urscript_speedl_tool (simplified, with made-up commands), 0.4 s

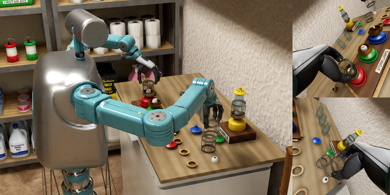R 247 775 1358, 0 100 0, 64 0 77, 54, tips 15 11 124, 22 79 125, 4 80 126. L -8 788 1813, 1 100 -6, -99 2 16, 64, tips 15 -7 125, 21 -86 126, 4 -86 126. Base. Camera 957, -1 44 90, 100 2 0

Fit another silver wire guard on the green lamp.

right: speedl(in_tool([0.214, 0.069, -0.038, -0.01, 0.00, -0.02]), a=5)
right: rq_move(150)
right: set_thumb([0.000, 0.000, 0.000])
right: set_index([0.000, 0.000, 0.000])
right: set_middle([0.000, 0.000, 0.000])
left: speedl(in_tool([-0.050, 0.072, -0.116, 0.00, -0.07, -0.32]), a=5)
left: rq_move(49)
left: set_thumb([0.000, 0.000, 0.000])
left: set_index([0.000, -0.005, 0.000])
left: set_middle([0.000, -0.005, 0.000])
set_base([0.000, 0.000, 0.000])
